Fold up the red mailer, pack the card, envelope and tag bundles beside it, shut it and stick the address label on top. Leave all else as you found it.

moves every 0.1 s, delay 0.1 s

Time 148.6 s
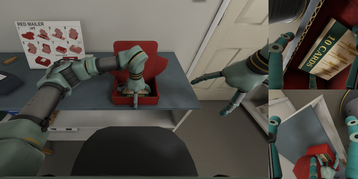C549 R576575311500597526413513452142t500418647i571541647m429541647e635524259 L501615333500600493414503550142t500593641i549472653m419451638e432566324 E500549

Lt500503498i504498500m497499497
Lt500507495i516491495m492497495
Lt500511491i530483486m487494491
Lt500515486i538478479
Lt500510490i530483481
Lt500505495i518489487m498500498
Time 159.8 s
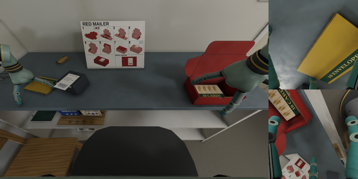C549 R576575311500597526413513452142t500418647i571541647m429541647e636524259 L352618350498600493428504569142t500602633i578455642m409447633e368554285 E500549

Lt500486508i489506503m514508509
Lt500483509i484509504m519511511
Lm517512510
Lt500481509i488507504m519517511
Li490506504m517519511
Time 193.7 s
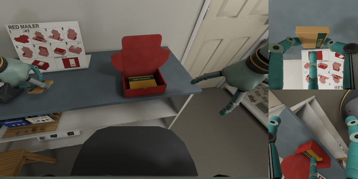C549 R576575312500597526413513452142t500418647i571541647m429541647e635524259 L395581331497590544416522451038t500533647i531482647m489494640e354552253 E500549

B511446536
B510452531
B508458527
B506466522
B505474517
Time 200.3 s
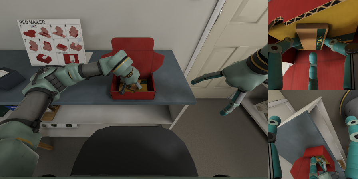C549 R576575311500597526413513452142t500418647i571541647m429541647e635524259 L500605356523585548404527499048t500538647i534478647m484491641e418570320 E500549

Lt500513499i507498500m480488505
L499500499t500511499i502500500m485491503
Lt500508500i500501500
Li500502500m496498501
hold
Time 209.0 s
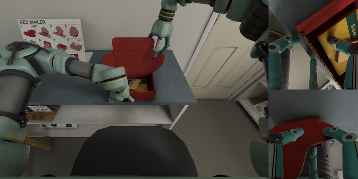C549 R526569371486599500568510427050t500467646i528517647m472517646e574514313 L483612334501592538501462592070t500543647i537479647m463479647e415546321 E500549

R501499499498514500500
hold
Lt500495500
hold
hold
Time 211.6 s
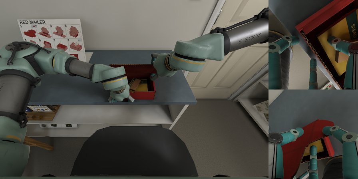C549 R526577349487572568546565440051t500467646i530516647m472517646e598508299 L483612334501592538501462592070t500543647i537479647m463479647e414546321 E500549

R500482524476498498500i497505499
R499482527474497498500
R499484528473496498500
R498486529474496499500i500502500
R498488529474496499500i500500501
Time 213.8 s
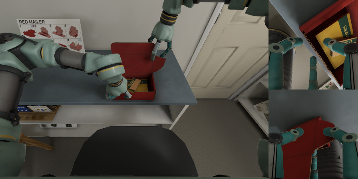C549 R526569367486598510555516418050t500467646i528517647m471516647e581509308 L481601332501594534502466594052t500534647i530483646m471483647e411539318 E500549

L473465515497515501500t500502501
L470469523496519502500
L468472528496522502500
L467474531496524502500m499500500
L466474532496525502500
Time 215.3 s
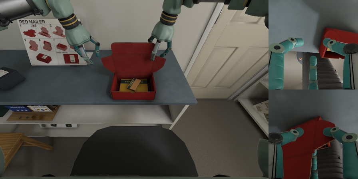C549 R526569367486598510555516418050t500467646i528517647m471516646e581509308 L447569364514598511577482562050t500533647i528484646m471484647e395522304 E500549

L547499514
L554500508
L554500503
L544499500500496499500
L533499499499491499500
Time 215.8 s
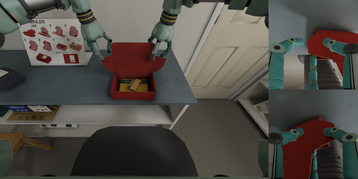C549 R526569367486598510555516418050t500467646i528517647m471516646e581509308 L464569369514599510580483557050t500533647i528484646m471484647e409521312 E500549

L519499498498484498500
L509499498497480498500
L502499497497477497500
L499499497497477497500
L499499497498482498500
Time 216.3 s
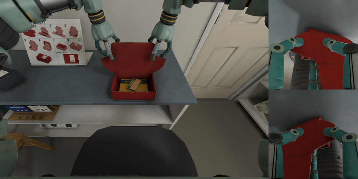C549 R526569367486598510555516418050t500467646i528517647m471516646e581509308 L470569368514599510567484572050t500533647i528484646m471484647e412521313 E500549

L499499498
hold
hold
hold
hold
hold
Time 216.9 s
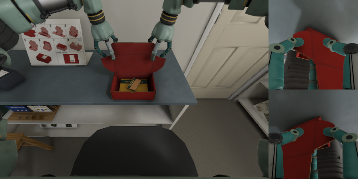C549 R526569367486598510555516418050t500467646i528517647m471516646e581509308 L470569368514599510555484582050t500533647i528484646m471484647e412521313 E500549

L500498498
hold
L501498498
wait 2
R501499498499508501500 L500499499499493499500
R501499498498515503500 L499499499497486498500
R502499498497522504500 L498499498496479496500
R502498499496524504500 L498499498496476496500
R502499499496525504500 L498499498496475496500
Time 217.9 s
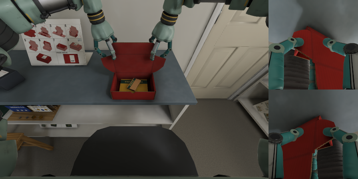C549 R526569367485598511544516412050t500467646i528517647m471516646e582509307 L470569368514599509545485588050t500533647i528484646m471483647e412522313 E500549

R502498499496525504500 L498499499496476496500
R502499498496525504500 L498499499496476496500
R502499498496524504500 L499499499497476496500i500499500
R501499498496524504500 L499498497496476496500
R500499497496524505500 L500499496496476495500
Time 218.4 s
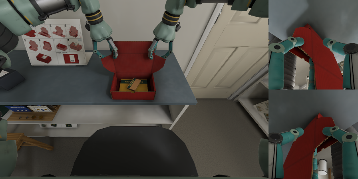C549 R527569367483598510509512401050t500467646i529515647m472518647e583509307 L469569368517598509510489599050t500533647i529485646m472482647e409523313 E500549

R500499495496525506500m499498500 L500499495495476494500i499497500m499503500
R499499493495525507500i498504500m499497500 L501499494495476493500i498496500
R498499492495524508500 L502499493495476492500m498504500
R497499492494523510500i497505500m498496500 L503499492495477490500i497495500
R495499492494522512500m497496500 L505499492494478488500m497504500
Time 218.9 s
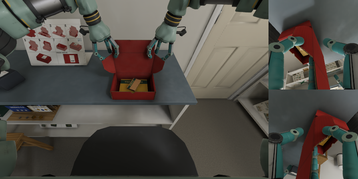C549 R527569366478597511476505403050t500467646i530514647m473518647e587510306 L469569366522597509478495598050t500533647i530486646m473482646e406526312 E500549

R492499492493521513500i497505500 L508499492494480486500i497494501
R489499493494519514500i497506500 L512499492494483486500i497495501
R486499493495515515500 L514499493494486486500i497495500
R482498494497509514500i497506500m497498500 L518498494496492487500i497495500m497502500
R479497496499502512500e502511505 L521498496499498488500
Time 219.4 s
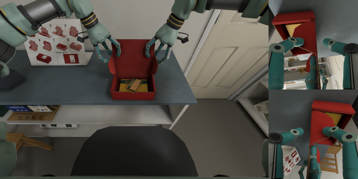C549 R524570363465593510453492412049t500467646i529516647m472516646e593515305 L473569364536593509456509589049t500533647i529484647m472485646e402533312 E500549

R478497499501497509500i498505500m497499500 L522497499501503491500i497495500
R482498501 L517498501502504494500m498500501
R497499500500500500500m498501500 L502499500500500500500m499499501
R514499498499504494500i497502499 L486500498499496506500i497498500
R524499499500501489500i497501499m500501500 L476500499500499512500i498499499m500499500
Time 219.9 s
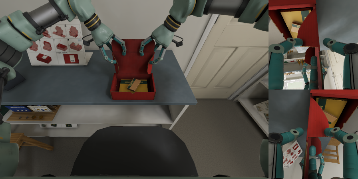C549 R518569363457590510454488412052t500467646i529520647m469515646e592516306 L478569364544590508458512590051t500533647i528480647m469485647e402535313 E500549

R526496501502496486500i498499499 L474496501502504515500m502499500
R523486502503492487500m502501500 L477483502504509513500
R521473501503491489500i498498500 L479467501504509510500i499502500
R520456498503493493500i499498500 L480451497503507506500i500502500
R518443494503495497500i501497500m501500500 L480441492502505504500i502503500m500500499
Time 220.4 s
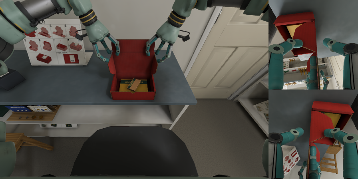C549 R526567364470595510457496410051t500467646i527519646m471517646e591511304 L470566365531595509461504592050t500533647i527480646m471484647e403528311 E500549

R515440492503496500500 L481444484503505504500
R511445491504497503500 L483455475504506505500
R504457491507496506500 L485475464507508508500
R498469491510496509500 L487494455509510511500
R490481491513495512500 L489512445511512514500
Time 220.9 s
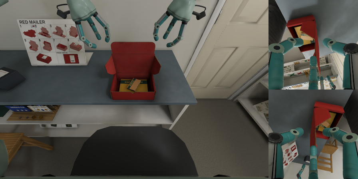C549 R532545362468594514463502407050t500467646i528516646m471517646e593502297 L462547357524596512470495595050t500533647i528483646m471484646e399514303 E500549

R486491491516495514500 L491523439512513515500
R482496491517494516500 L493531436513514516500
R480500490518494517500 L496534438513514516500
R479500490518494518500e530525493 L502538447511513514500
R479501490518494518500 L509541457509511512500
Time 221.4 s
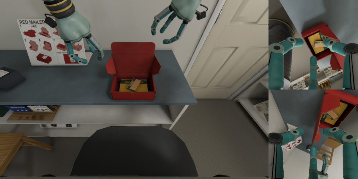C549 R526542360452583528468514406050t500467646i528516646m471517646e603507294 L458556337509596525487476596050t500533647i528483646m471484646e389515297 E500549

R480501490518494518500 L519545473506508508500
R480501491518494518500 L529548486504505506500
R479501491518494518500 L538551499502503503500
R479501491518494518500 L544553508
R479501490518494518500 L547554512
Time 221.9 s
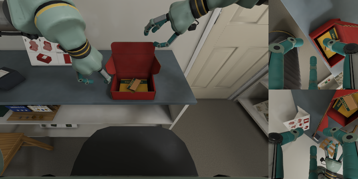C549 R518542357433561542470530409050t500467646i528516646m471517646e613517291 L465573327501594534501466594050t500533647i528483646m471484646e395519303 E500549

R480501490517494517500 L546552513
R485500491512496512500 L534538509
R490499494507497507500
L507507501
hold
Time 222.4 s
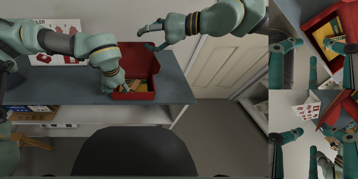C549 R510542354420537547469542414050t500467646i528516646m471517646e617525291 L480591331500594533502467594050t500533647i528483646m471484646e410528315 E500549

hold
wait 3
R499499498 L499499500
hold
hold
hold
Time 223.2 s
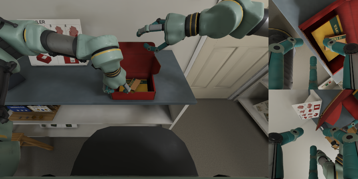C549 R510542354420537547469542414050t500467646i528516646m471517646e618526291 L481591332501594534502466594050t500533647i528483646m471484646e411529316 E500549

R496506498501500500500t500495500i505502500m496502500 L501514501t500504500i504498500m496498500
R494514498502500500500 L504530503t500505500m496497500
R491522498503500500500e496506507 L506545505i504498500
R491525499504500500500m498501500e496509508 L507548506
R491525499504500500500 L505542504
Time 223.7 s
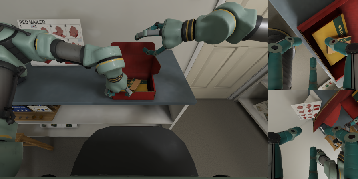C549 R509546355420536548469544415059t500462646i532518646m468519646e617527292 L482600333500594534502466594059t500538647i532481646m468481646e412533318 E500549

R491524498504500500500 L503532501
R491524498504500500500 L501525499
R491523499505500500500 L500520499
R493520501510500500500 L499514499
R496515503517500500500
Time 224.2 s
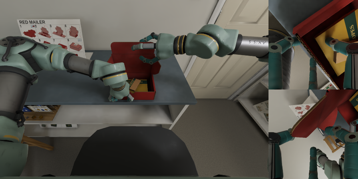C549 R505557355420533550470550419060t500462646i533518646m467519646e616536297 L483612335501594535501465594061t500539646i533481646m467481646e414543320 E500549

R498511506522500500500
R499508507525500500500 L499509500
R500506507525501500500 Lt500498501
R500506505526501500500e499557500
R499506501526500501500e499567496 Lt500497501
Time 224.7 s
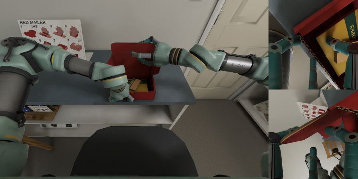C549 R505560358420516558470572438060t500462646i533518646m467519646e617554299 L483612335501593537501463593061t500539646i533481646m467481646e415543321 E500549

R499507497526500500500e495580492
R499508494526500500500e489586488
R500508494526500500500i501500501e485586483
R500509494526501501500e483579480 Lt500497501
R500509495526501501500i503499501e482570478 Lt500496501
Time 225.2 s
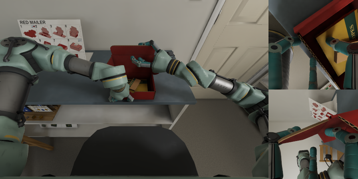C549 R505563356419497559471589465060t500461647i529521646m467519646e614584294 L483612335501593537501463593061t500539646i533481646m467481646e414543321 E500549

R500511496527501501500t500502500i505498501e482561478
R500512496527501501500i506498502e483553478 Lt500496501
R500514497527500501500t500503500i507498502e485545479
R500516497525500501500i509498502e486538480 Lt500495501
R500520496t500504500i511498502
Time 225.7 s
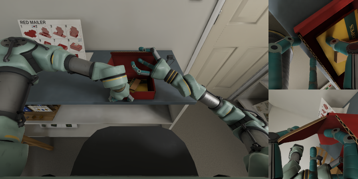C549 R505566354420479556471596495058t500460647i527519646m467519646e609600288 L483612335501593538501462593061t500539647i533481646m467481646e415543321 E500549

R500524494507501501500i512499502
R500527493496501501500i511500502 Lt500495500
R499528493488500501500t500504499i508501501e495519483
R499528496481500501500t500505499i499501499e496515487 Lt500495500
R499527499477499501500t500506499i495501499e495513490 Lt500494500
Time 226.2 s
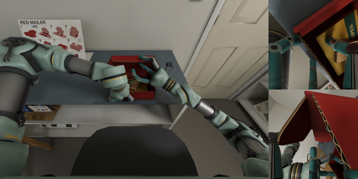C549 R505575351420477556471596497065t500459647i539518648m467519646e606611280 L483612335501593538501462593060t500539647i533481646m467481646e415543321 E500549

R499524503474499501500i494501499e494509495
R500521504474499500500t500508498e493507498
R502512495480499500500t500509498e498506495
R506505483487500500500t500509498e503506488
R510498474492500500500t500509499e506508482
